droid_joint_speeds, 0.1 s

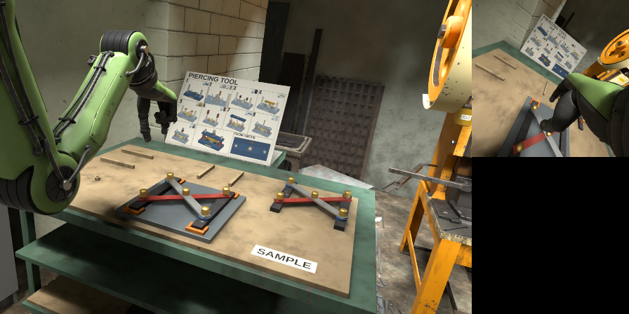R joints 7 5 128 -94 7, 479 -185 190, 6 -2 -100, 99 -10 6, 29, tips 15 16 125, 15 77 126, 7 43 75, -10 41 66. Torso joints 839. Base. Camera -205 -603 427, 90 28 -34, 34 -94 10

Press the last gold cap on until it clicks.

done
